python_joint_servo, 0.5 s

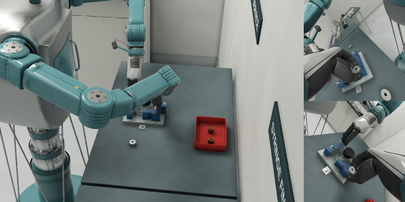R joints 83 27 -88 82 109 -61 -56, 473 -43 73, 0 0 -100, -22 98 0, 28, tips 15 25 125, 24 69 126, 6 68 125. L joints 91 40 -104 120 78 -41 1, 368 46 71, 0 1 -100, -15 99 1, 27, tips 16 -26 124, 24 -68 125, 6 -68 125. Torso joints 343. Base. Camera 600 -1296 1062, -9 79 -61, 99 12 0
right.servo_j([1.442, 0.476, -1.535, 1.437, 1.906, -1.065, -0.985])
right.gripper.move(0.028)
right.move_thumb(0.015, 0.025, 0.125)
right.move_index(0.024, 0.069, 0.126)
right.move_middle(0.006, 0.068, 0.125)
left.servo_j([1.590, 0.699, -1.820, 2.101, 1.354, -0.709, 0.016])
left.gripper.move(0.027)
left.move_thumb(0.016, -0.026, 0.124)
left.move_index(0.024, -0.068, 0.125)
left.move_middle(0.006, -0.068, 0.125)
torso.move(0.343)
base.move(0.000, 0.000, 0.000)

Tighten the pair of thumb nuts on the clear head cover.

right.servo_j([1.466, 0.103, -1.519, 0.855, 1.992, -1.696, -1.934])
right.gripper.move(0.029)
right.move_index(0.023, 0.068, 0.126)
right.move_middle(0.006, 0.067, 0.125)
left.servo_j([1.352, 0.606, -1.646, 2.334, 0.592, -1.361, 1.285])
left.gripper.move(0.028)
left.move_thumb(0.015, -0.026, 0.124)
left.move_index(0.024, -0.069, 0.126)
